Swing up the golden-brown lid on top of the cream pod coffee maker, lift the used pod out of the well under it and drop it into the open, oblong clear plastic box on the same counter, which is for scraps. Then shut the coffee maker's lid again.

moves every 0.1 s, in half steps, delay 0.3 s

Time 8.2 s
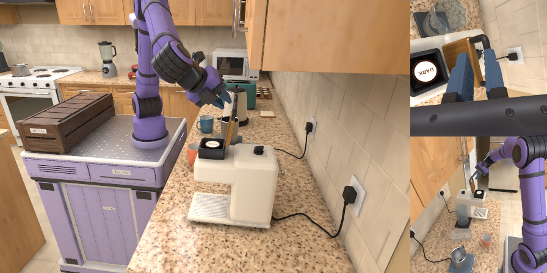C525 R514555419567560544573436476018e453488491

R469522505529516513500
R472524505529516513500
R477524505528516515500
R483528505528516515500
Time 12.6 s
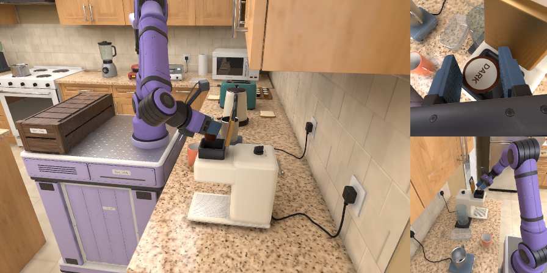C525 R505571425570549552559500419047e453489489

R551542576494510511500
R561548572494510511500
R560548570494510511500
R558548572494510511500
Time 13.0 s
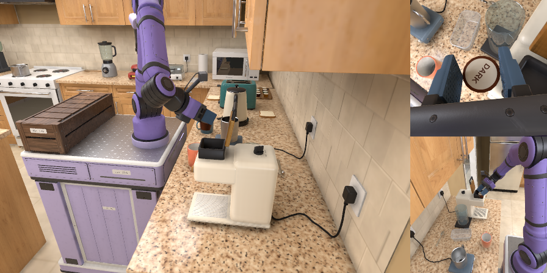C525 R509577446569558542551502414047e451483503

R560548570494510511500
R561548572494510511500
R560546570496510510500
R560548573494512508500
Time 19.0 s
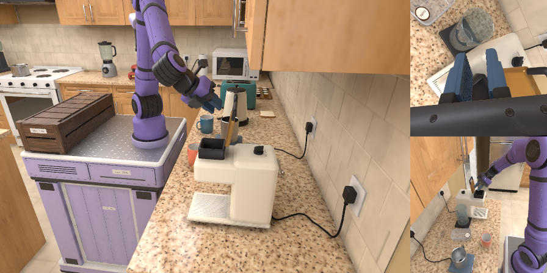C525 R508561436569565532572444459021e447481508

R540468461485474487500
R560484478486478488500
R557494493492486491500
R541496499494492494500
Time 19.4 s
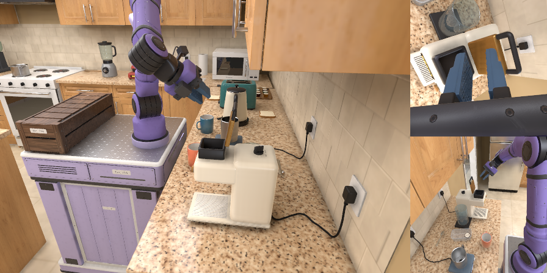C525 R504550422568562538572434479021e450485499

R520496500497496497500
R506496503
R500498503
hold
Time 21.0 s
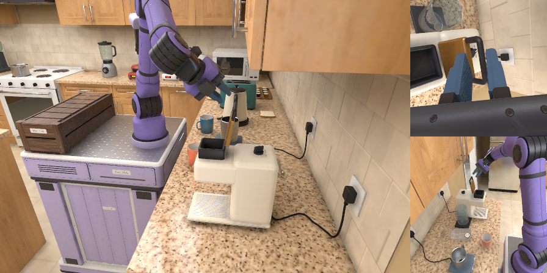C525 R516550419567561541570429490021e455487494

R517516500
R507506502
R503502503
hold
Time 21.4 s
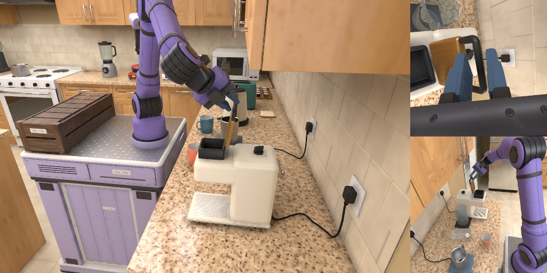C525 R522556418567561541570429490021e457489491

hold
R497498503500500500488
hold
hold
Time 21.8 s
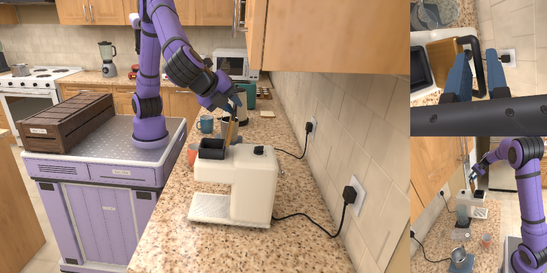C525 R523557418567561541570429491021e457489490

hold
R496496501500500500497
R489496503
R479496504
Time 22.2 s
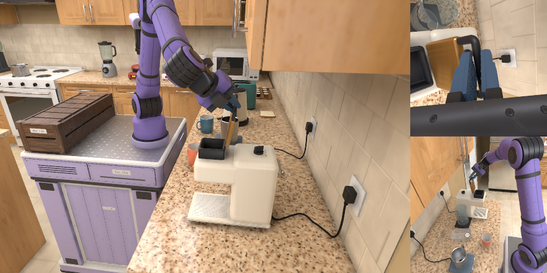C525 R523557418567561541570429490010e457489490

R465496506500500503500
R449500508
R435510510500500506500
R422520511498500507500
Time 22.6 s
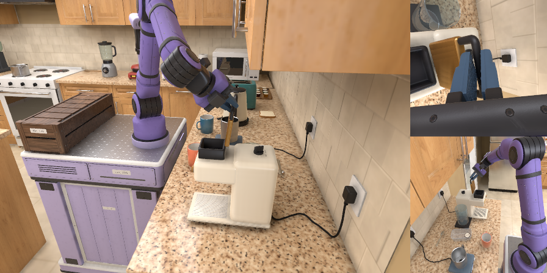C525 R519556419567561542570430490010e456489491

R422534511500500508500
R426546510500500508500
R436558509500500508506
R445566509500500508500
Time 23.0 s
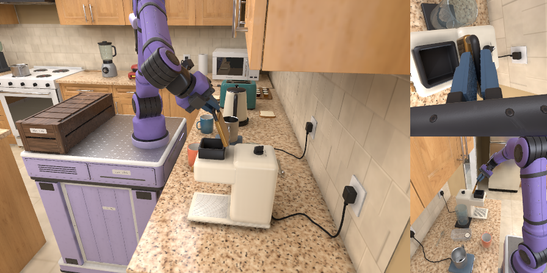C525 R502562421565564542573432489010e451487494

R459568506501500507500
R469566505501500507500
R482556504503500506500
R491542503
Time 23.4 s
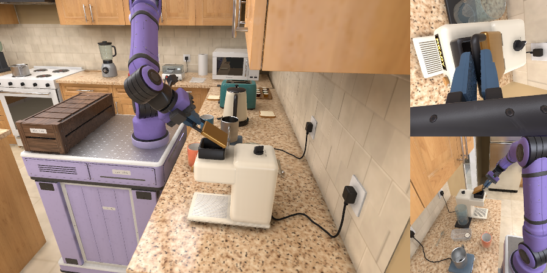C525 R492576423562567541576436490010e450488491

R496526501503500503500
R496514501
hold
hold
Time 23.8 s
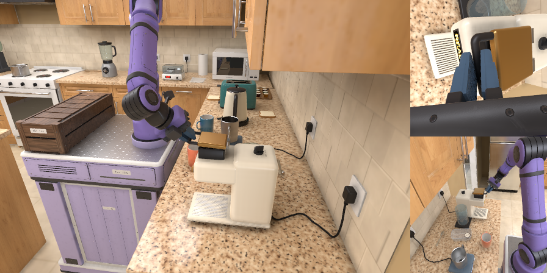C525 R491584423560568542578438490010e452490487

R497498503500500500500
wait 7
R497498503500500500510
R497498503500500500507
hold
R497492503
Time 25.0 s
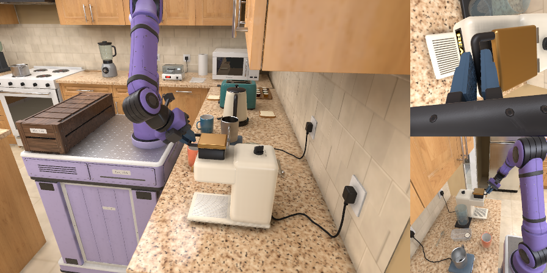C525 R491585423560568543578438490020e452490486

R491488503
R482478504501502501500
R470464507
R456450509
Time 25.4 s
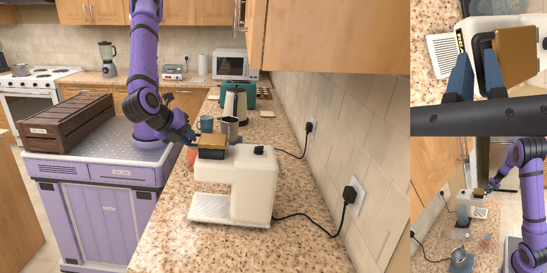C525 R490584423560568543578438490017e451490487

R442440509499500499540
R435440510499500499540
R435440513500498500540
R442448512500498500540
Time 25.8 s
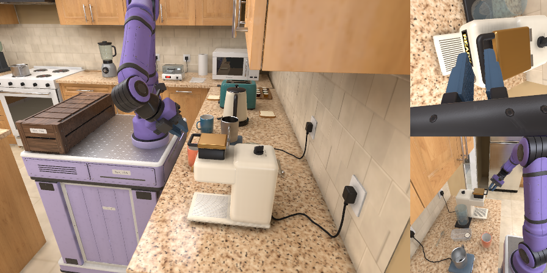C525 R479573424560568542578438489040e447487492

R456462506500500500525
R470474507
R483486505
R491492503
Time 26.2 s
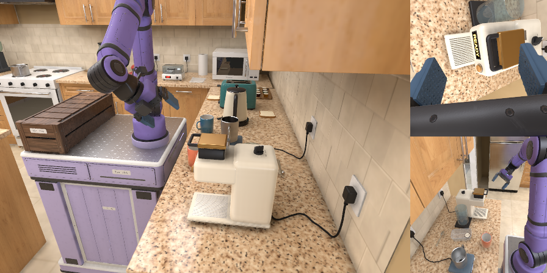C525 R469564426560568542578438489094e442484498

hold
hold
hold
hold
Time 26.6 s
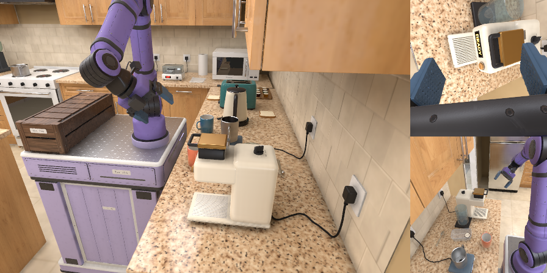C525 R467562426560568542578438489094e441483499

hold
R500500503
hold
R500498503
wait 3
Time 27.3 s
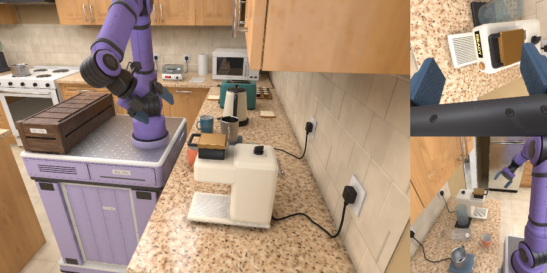C525 R467562426560568542578438489094e441483499

hold
hold
hold
hold
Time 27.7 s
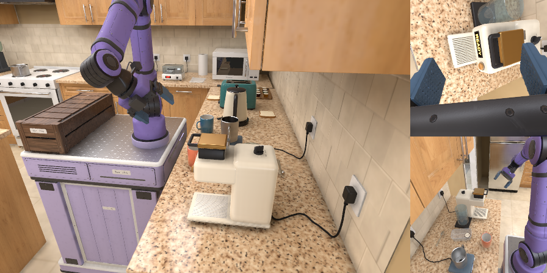C525 R467562426560568542578438489094e441483499

hold
hold
hold
hold
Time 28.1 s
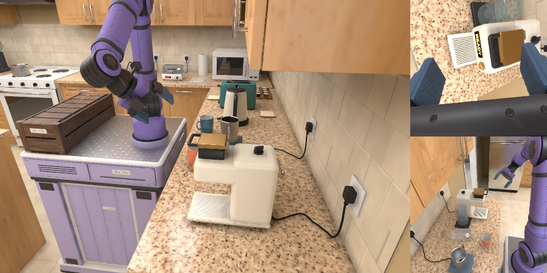C525 R467562426560568542578438489094e441483499

done
